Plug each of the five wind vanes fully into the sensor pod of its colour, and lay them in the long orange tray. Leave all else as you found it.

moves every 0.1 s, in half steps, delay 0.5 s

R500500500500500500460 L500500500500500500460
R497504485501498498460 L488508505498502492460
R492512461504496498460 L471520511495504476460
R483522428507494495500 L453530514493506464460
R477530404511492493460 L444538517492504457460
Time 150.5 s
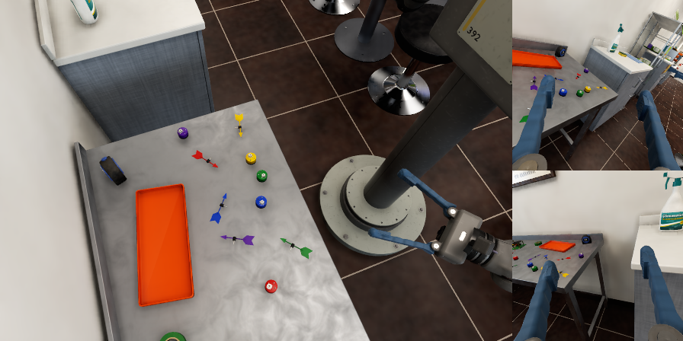C564 R517656487426507433433498574124e634689501 L571663310415507552549474583124e707675283

R474534384512490491460 L440542516494502453460
R471538373512490491460e471510490 L436544516495498451500
R471540369512490491460e465512489 L431544516496494450500
R470540366515490490460e455512490 L429544519496490450500
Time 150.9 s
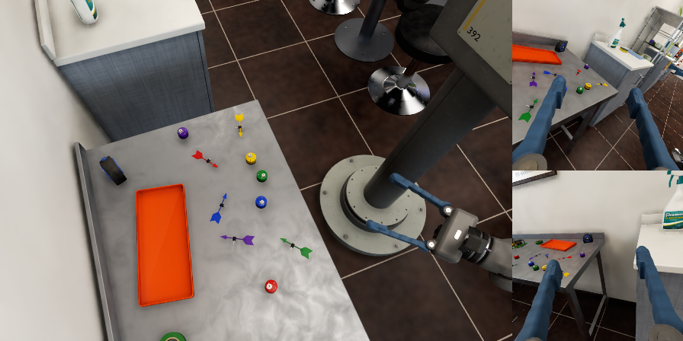C564 R516657484427508432432498573101e634689501 L568664311417513554549472583084e705673280

R472540367515488490474 L428544521497486452500
R470538366515488490500 L426546520498482455500
R470540366515488490500 L426546520497478457500
R470540366515490490500 L424546521496474459500
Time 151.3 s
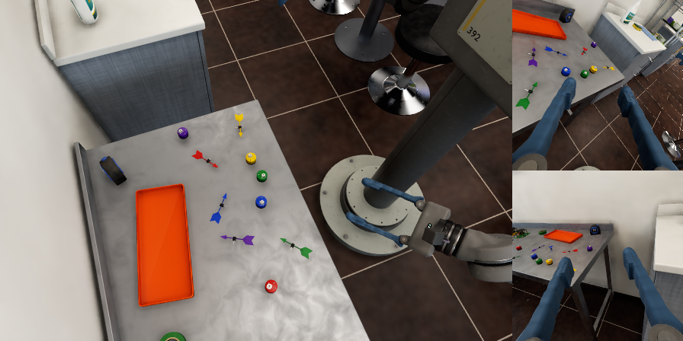C564 R512663465431516430428497570066e631690500 L558671314424536554541462583052e691665268

R470540366515490490500e419508477 L425544519495470460500
R470540366513490489500e412510468 L426544520493466464500
R470540366513488489500e409508462 L429542519491464467500
R470540366515488490500e405504457 L432542519487462470500
